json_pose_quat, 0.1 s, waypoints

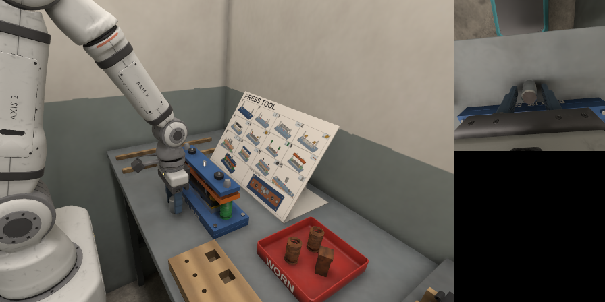R 385 45 25, 0 0 -100, -1 100 0, 46. Base. Camera 187 -529 490, 48 76 -44, 85 -52 4
{"arm": {"position": [0.385, 0.045, 0.025], "rotation": [0.000, -0.005, 1.000, -0.001], "gripper": 0.046}, "base": [0.000, 0.000, 0.000]}

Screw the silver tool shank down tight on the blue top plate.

{"arm": {"position": [0.385, 0.045, 0.026], "gripper": 0.004}}
